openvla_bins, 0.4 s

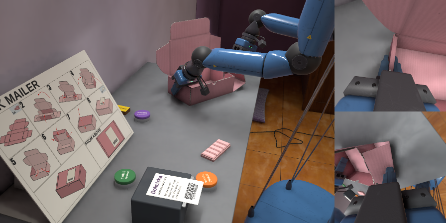R 293 -182 1421, -38 91 20, 73 16 66, 0. L 36 -83 1301, -37 45 81, 83 -24 51, 13. Base. Camera 575, 1 -88 -47

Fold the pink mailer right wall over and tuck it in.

128 130 127 114 121 146 109 128 128 128 128 128 128 15 128 128 128
